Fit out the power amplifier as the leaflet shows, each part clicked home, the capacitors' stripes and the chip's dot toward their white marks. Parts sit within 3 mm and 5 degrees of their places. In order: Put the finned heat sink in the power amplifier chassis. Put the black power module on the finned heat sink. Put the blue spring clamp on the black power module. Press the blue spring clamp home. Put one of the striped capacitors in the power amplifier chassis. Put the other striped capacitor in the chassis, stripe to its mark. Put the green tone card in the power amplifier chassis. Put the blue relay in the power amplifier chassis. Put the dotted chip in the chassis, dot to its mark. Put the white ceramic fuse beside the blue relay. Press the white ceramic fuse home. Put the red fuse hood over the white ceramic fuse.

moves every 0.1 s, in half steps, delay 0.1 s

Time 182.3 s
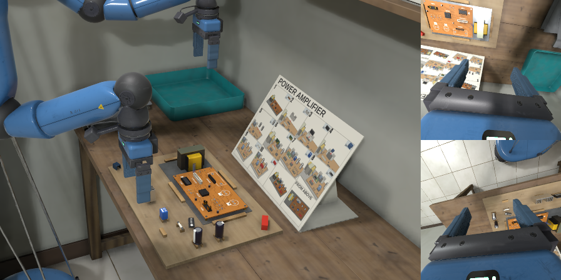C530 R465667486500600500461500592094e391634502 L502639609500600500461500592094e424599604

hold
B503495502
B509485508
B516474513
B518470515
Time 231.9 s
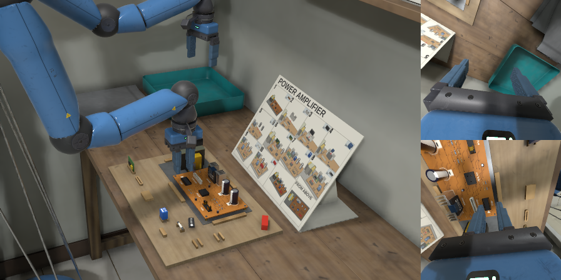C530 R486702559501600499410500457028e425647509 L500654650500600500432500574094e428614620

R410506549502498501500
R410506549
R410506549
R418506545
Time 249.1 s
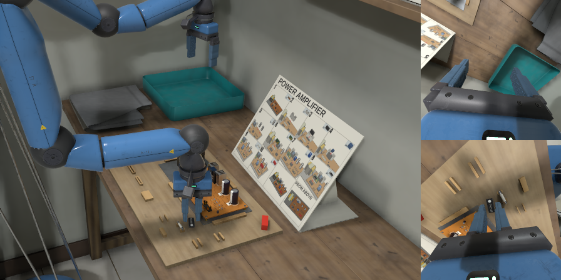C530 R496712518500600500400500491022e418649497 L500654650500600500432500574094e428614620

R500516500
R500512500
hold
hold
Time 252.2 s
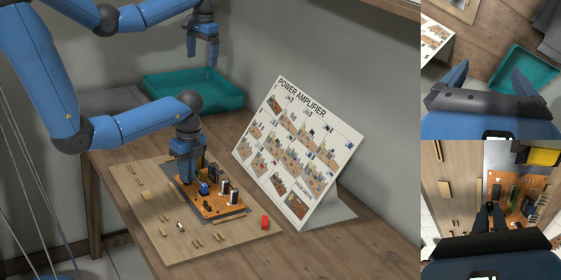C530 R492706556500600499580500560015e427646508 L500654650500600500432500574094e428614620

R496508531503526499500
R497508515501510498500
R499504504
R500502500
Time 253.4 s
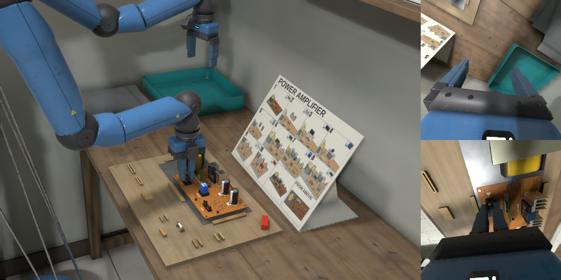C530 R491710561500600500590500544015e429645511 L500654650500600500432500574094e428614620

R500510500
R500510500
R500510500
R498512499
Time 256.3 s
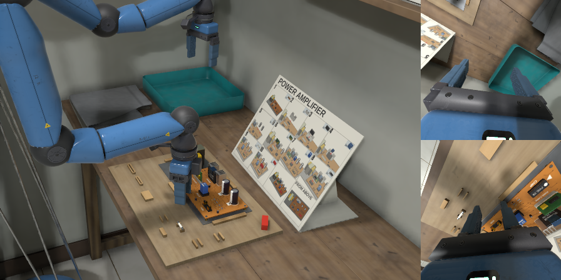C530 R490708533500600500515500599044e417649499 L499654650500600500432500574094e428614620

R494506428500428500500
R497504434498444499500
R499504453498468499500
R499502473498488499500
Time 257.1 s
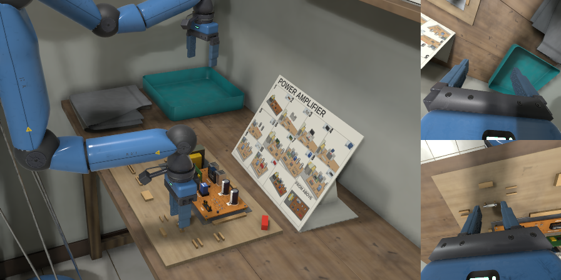C530 R489710513500600500456500590044e410649495 L500654650500600500432500574094e428614620

hold
hold
hold
R498508499
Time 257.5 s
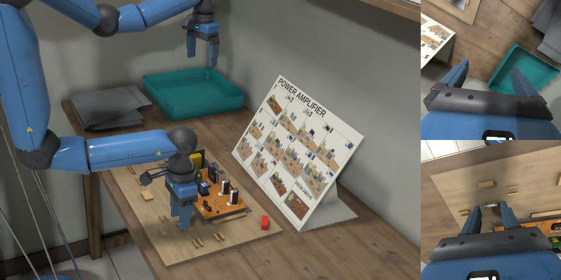C530 R489711513500600500456500590044e411649495 L500654650500600500432500574094e428614620

R498518499500502500500
R501516498
R501510498
hold
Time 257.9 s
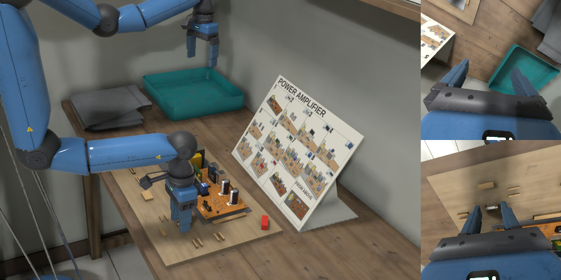C530 R489714512500600500457500590044e411649495 L500654650500600500432500574094e428614620

hold
R499500502500500500476
hold
hold
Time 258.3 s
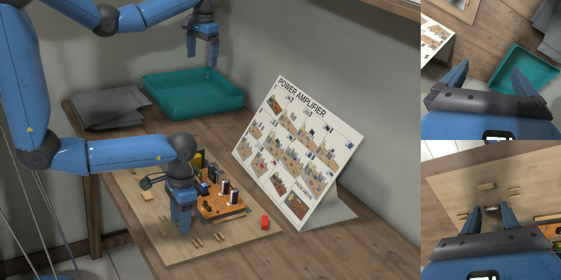C530 R489714513500600500457500590044e411649495 L500654650500600500432500574094e428614620

hold
hold
hold
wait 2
R500490500
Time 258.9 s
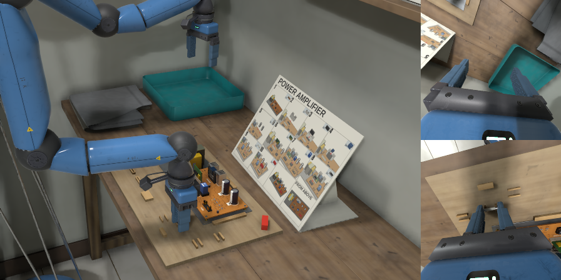C530 R489714513500600500457500590031e411649495 L500654650500600500432500574094e428614620

R502480501
R511476512
R525476527
R543480547
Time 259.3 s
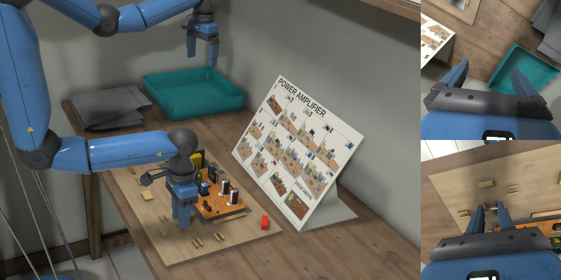C530 R490711514500600500457500590031e412649495 L499654650500600500432500574094e428614620

R557484562
R557486562500498500500
R548488553
R531492536
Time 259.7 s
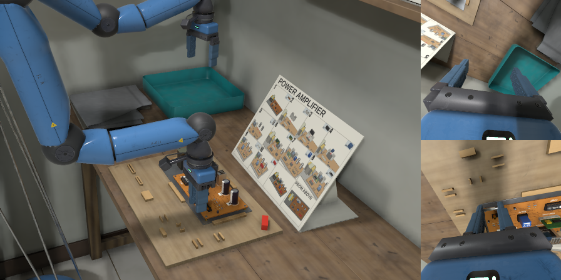C530 R501707526500600499457501590031e425647500 L500654650500600500432500574094e428614620

R517494521
R508496510
R503498502
R500504500
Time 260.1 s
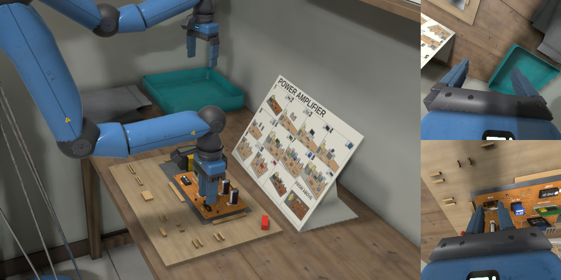C530 R506706531500600499456501590031e431646503 L500654650500600500432500574094e428614620

R500506500
hold
hold
hold
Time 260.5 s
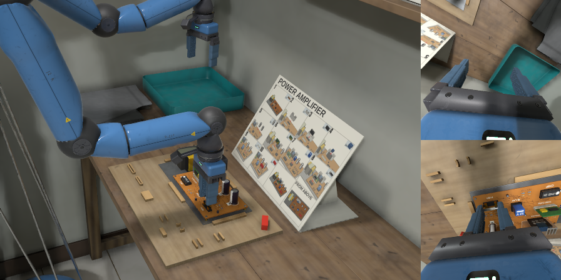C530 R506707532500600500456501590031e431646503 L500654650500600500432500574094e428614620

R498506499
R498510499
R500512500
R500510500
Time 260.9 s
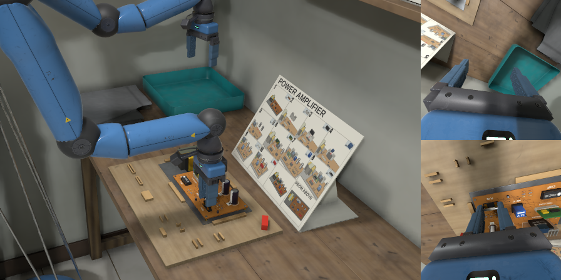C530 R506708531500600500456501590031e431646503 L499654650500600500432500574094e428614620

R500506500
R500504500
R498504499
R498504499
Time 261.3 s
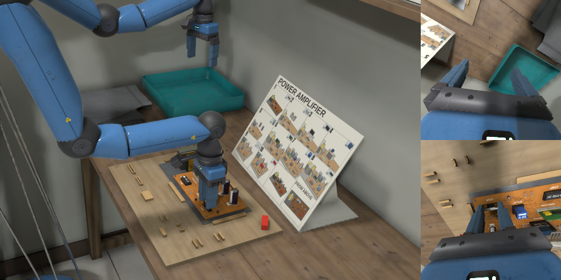C530 R506710532500600500456501590031e431646503 L500654650500600500432500574094e428614620

hold
hold
R500500500500500500510
R500500500500500500508
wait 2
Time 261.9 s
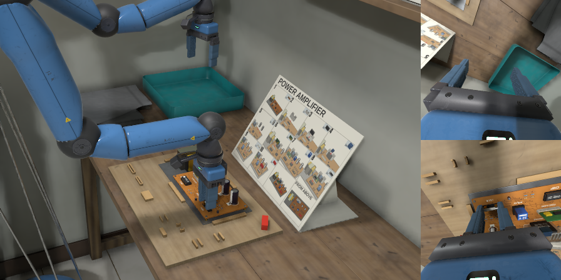C530 R506710531500600500457501590032e431646503 L500654650500600500432500574094e428614620

hold
R501492498
R503488495
R508490481
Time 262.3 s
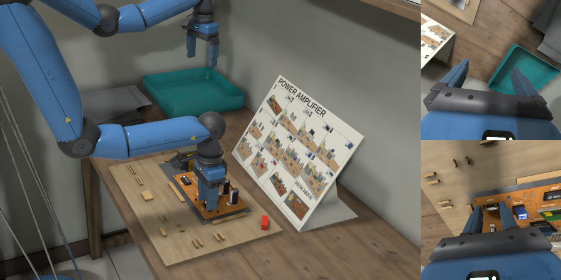C530 R506710531500600500456501590039e431646503 L500654650500600500432500574094e428614620

R513496470
R512502476
R506504487
R502506494
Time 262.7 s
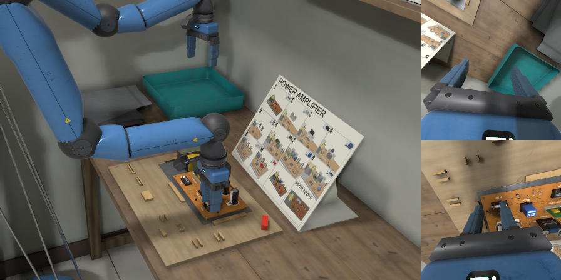C530 R509709527500600500456500590039e432646502 L500654650500600500432500574094e428614620

R499510497
R500510500
R500512500
hold
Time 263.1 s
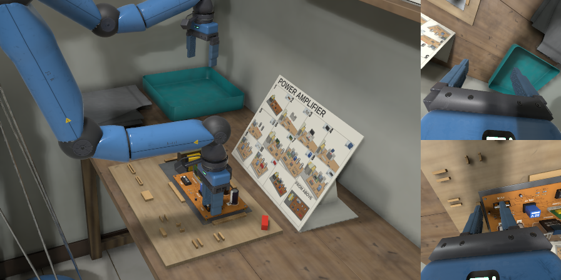C530 R509710526500600500456500590039e433645502 L499654650500600500432500574094e428614620

hold
R498494499
R501478498500500500515
R511458498500506500500
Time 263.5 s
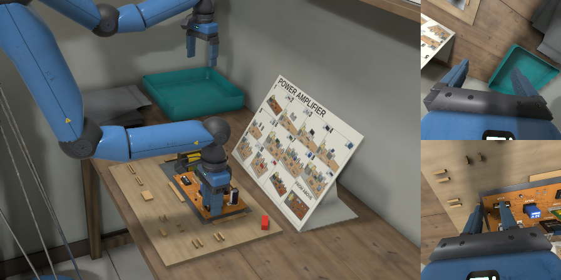C530 R509710526500600500456500590039e433646502 L499654650500600500432500574094e428614620

R522448496500514500500
R542460492500524500500
R560482488500532500500
R568500486500534500500
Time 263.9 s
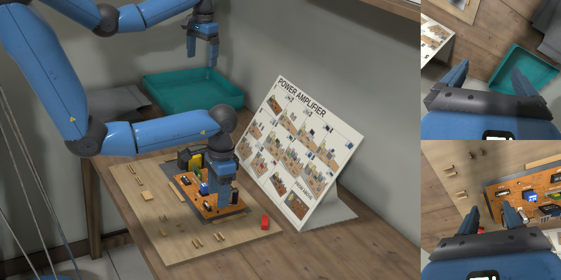C530 R514701525500600500466500594054e437644503 L499654650500600500432500574094e428614620

R570512487500534500500
R567516488500536500500
R565518487498536499500
R564522488498532499500
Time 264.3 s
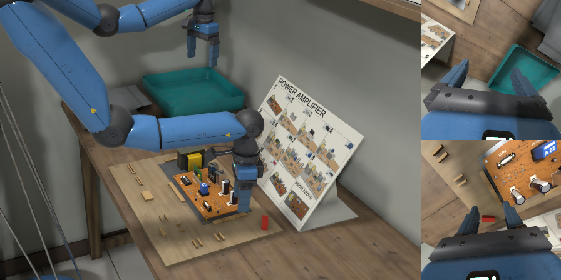C530 R530703522500600500493500600054e452637504 L500654650500600500432500574094e428614620

R561522489501526498500
R546520490501516498500
R525516495500508500500
R511508498
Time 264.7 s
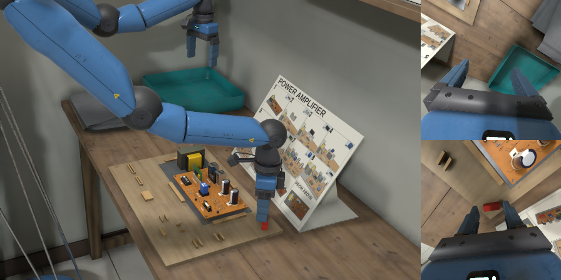C530 R542708519500600500513500599054e467626505 L500654650500600500432500574094e428614620

R503502499499500497500
R500504500
R501504498
R501502498
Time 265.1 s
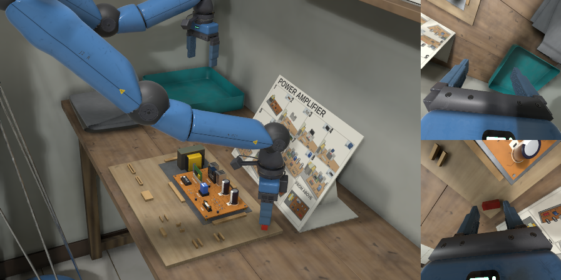C530 R544710519500600500514500599054e470624506 L500654650500600500432500574094e428614620

hold
hold
hold
R499510502500498500500
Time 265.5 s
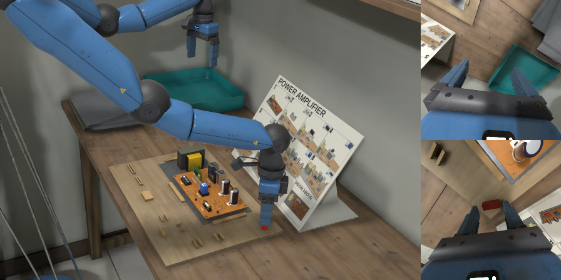C530 R544710519500600500514500599054e470624506 L500654650500600500432500574094e428614620

R499520502
R500518500
R500514500
hold
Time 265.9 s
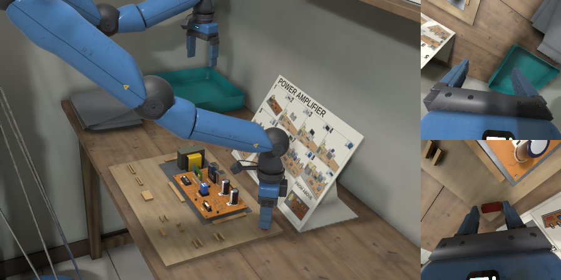C530 R544714519500600500513500599054e473621506 L499654650500600500432500574094e428614620

hold
hold
R498500499500500500476
hold
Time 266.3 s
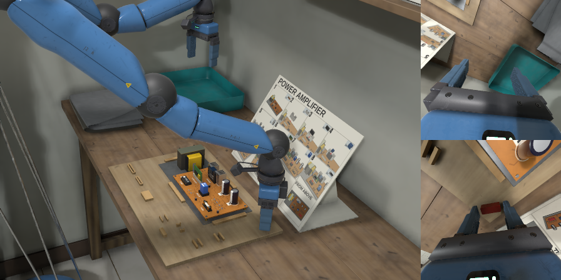C530 R544714519500600500513500599054e474620506 L500654650500600500432500574094e428614620

R500498500
hold
hold
hold
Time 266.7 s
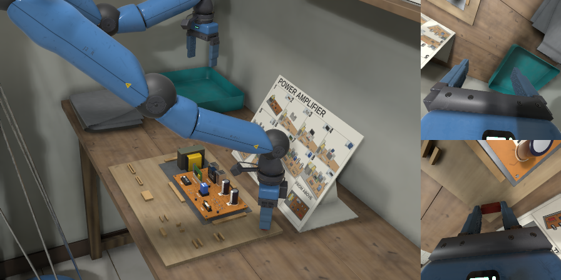C530 R544714519500600500513500599042e473620506 L500654650500600500432500574094e428614620

hold
hold
R500494500
R497486501500498500500
R488470504500494500500
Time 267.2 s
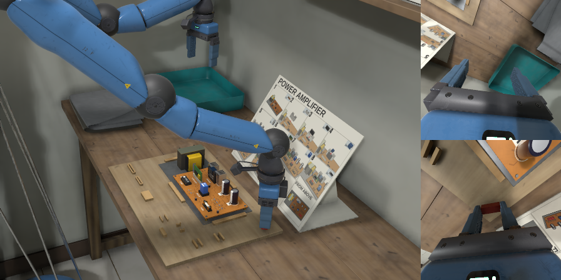C530 R544713519500600500513500599042e473621506 L500654650500600500432500574094e428614620

R478454507500490500500
R459454513500482500500
R440462519500472500500
R428472523499466502500
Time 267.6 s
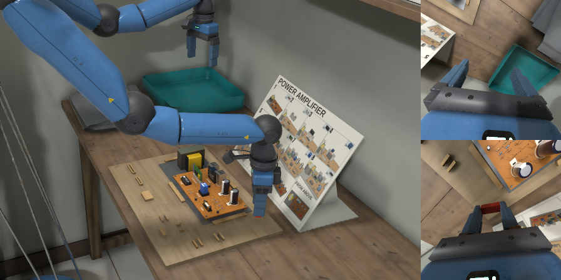C530 R537705521501600500502500600042e462631505 L500654650500600500432500574094e428614620

R422478524501464503500
R422486524501464503500
R422490524499464502500
R424496525500466500500
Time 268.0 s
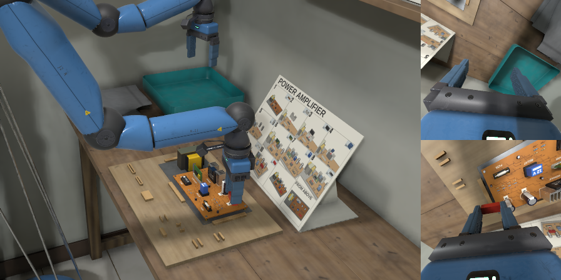C530 R521700527500600500475500597042e445641505 L500654650500600500432500574094e428614620

R427508525500470500500
R444516517501480503500
R470520508501490503500
R489518505
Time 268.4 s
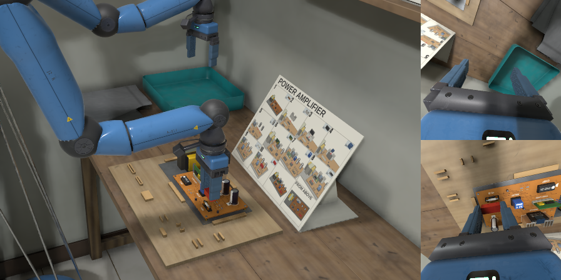C530 R507702531500600500457500590042e433645503 L499654650500600500432500574094e428614620

R497510501500500500500
R500504500
R500506500
hold
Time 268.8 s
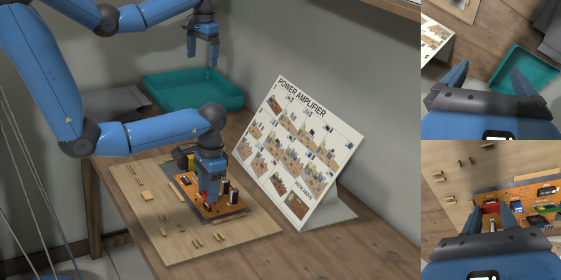C530 R506704532500600500456500590042e432646503 L500654650500600500432500574094e428614620

hold
hold
R498502499
R498506499
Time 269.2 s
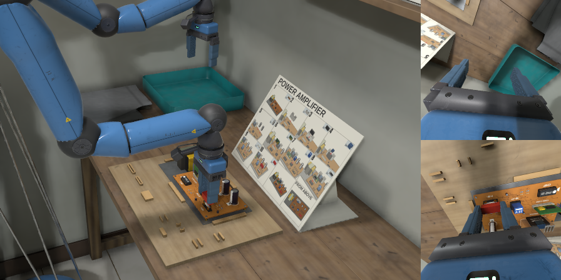C530 R506705532500600500456500590042e432646503 L499654650500600500432500574094e428614620

R500512500
R500512500
R500508500
R498508499
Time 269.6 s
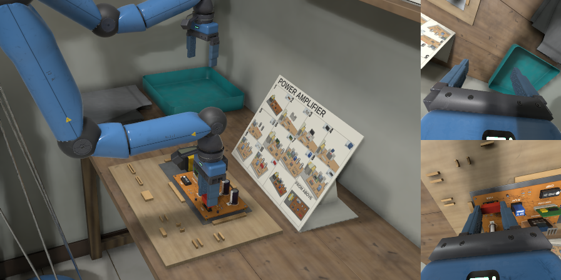C530 R506707531500600500456500590042e432646503 L500654650500600500432500574094e428614620

R498510499
R500510500
R500510500
R500510500
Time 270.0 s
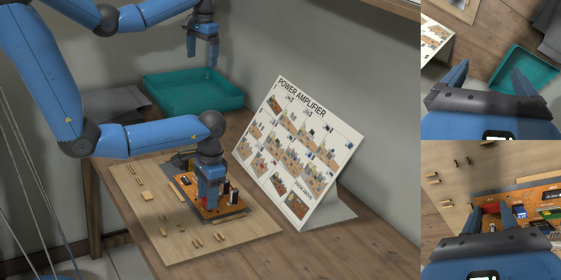C530 R506709531500600500456500590042e432646503 L500654650500600500432500574094e428614620

R500510500
R500508500
R500512500
R500516500
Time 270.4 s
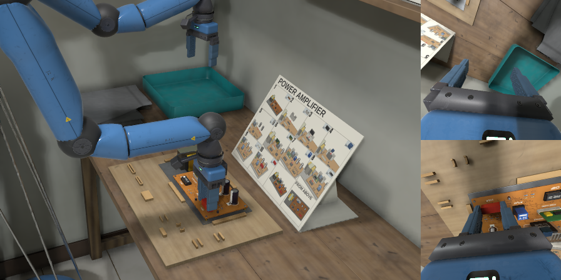C530 R506711531500600500456500590042e432646503 L499654650500600500432500574094e428614620

R500520500
hold
R500520500
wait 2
R500510500
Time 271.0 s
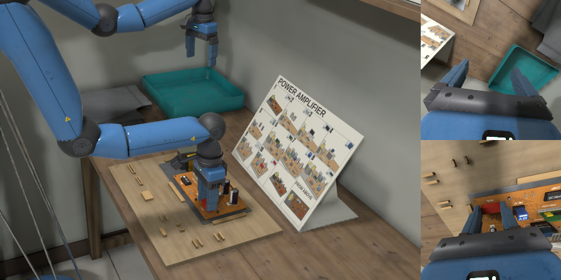C530 R506711531500600500457500590042e432645504 L499654650500600500432500574094e428614619

R500502500500500500510
R500500500
hold
hold
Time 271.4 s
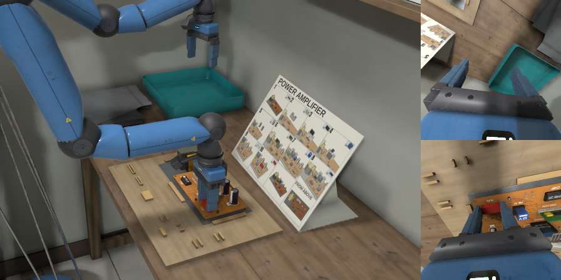C530 R506711531500600500457500590042e431646503 L500654650500600500432500574094e428614620

R500500500
hold
hold
hold
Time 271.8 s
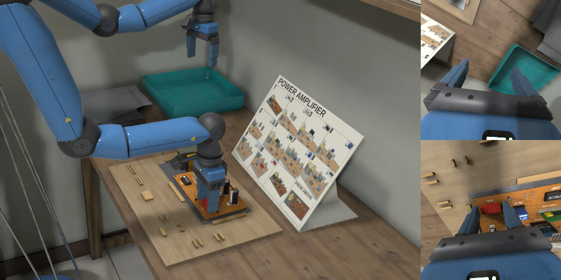C530 R506711531500600500457500590052e432646503 L500654650500600500432500574094e428614620

hold
R498488499
R497474498500500500518
R483466493
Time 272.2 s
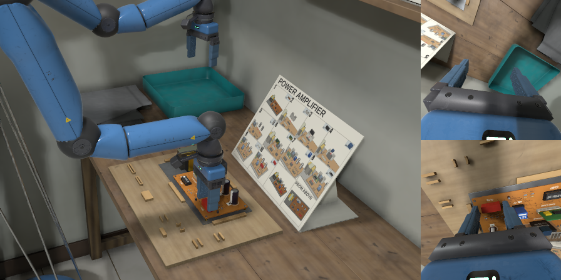C530 R506709531500600500457500590052e431646503 L500654650500600500432500574094e428614620

R465462483
R442458472
R426456463
R423458461
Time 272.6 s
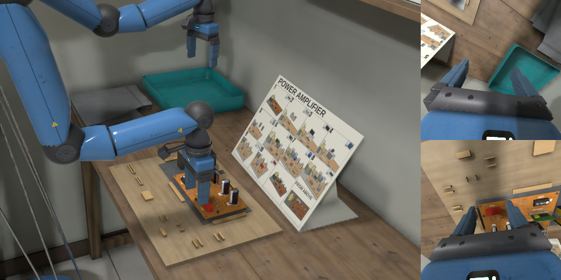C530 R497700527501600500457500590070e423648500 L500654650500600500432500574094e428614620

R427462464
R445472474
R465482483
R484492491
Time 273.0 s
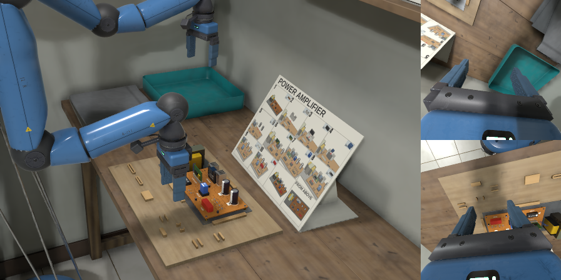C530 R483693520501600500457500590070e409649495 L499654650500600500432500574094e428614620

hold
hold
hold
hold
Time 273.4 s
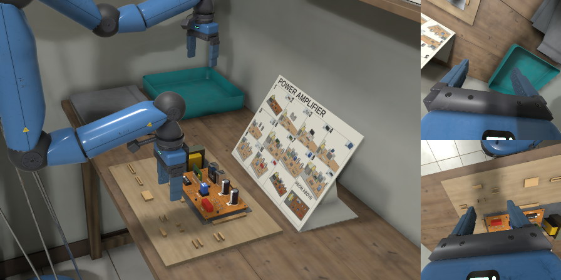C530 R481692519500600500457500590070e407649494 L500654650500600500432500574094e428614620

hold
hold
hold
hold
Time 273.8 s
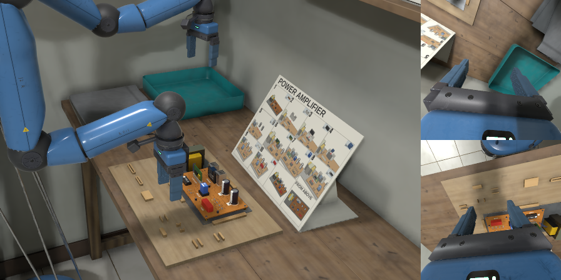C530 R481692519500600500457500590070e407649494 L499654650500600500432500574094e428614620

hold
hold
hold
hold
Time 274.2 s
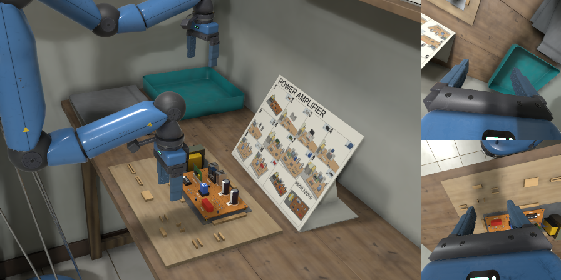C530 R481692519500600500457500590070e407649494 L500654650500600500432500574094e428614620

done
